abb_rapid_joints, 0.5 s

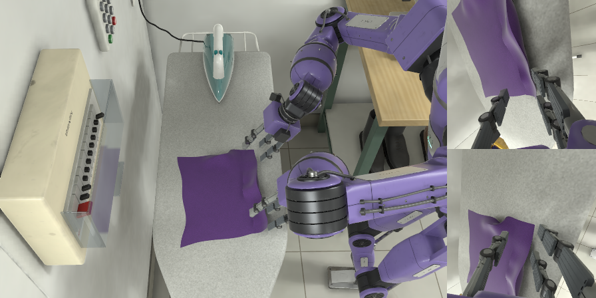R joints 43 60 -45 134 -148 87 161, 470 -163 933, 49 0 -87, -87 0 -49, 50. L joints 114 44 -125 134 -148 70 46, 459 66 934, 56 0 -83, -83 0 -56, 50. Torso joints 506. Camera 568 682 2072, 0 -59 -81, -100 1 -1
T_ROB_R: MoveAbsJ [43.2,60.1,-44.8,134.4,-148.2,87.4,161.2], vmax, fine, tool0;
T_ROB_R: g_MoveTo 50.0;
T_ROB_L: MoveAbsJ [114.0,44.2,-124.9,133.9,-148.4,69.7,46.2], vmax, fine, tool0;
T_ROB_L: g_MoveTo 49.7;
Set_torso [505.8];

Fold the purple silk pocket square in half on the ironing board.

T_ROB_R: MoveAbsJ [57.7,56.7,-41.8,121.2,-123.6,94.8,152.3], vmax, fine, tool0;
T_ROB_L: MoveAbsJ [125.9,49.6,-124.7,122.3,-111.7,48.3,18.5], vmax, fine, tool0;
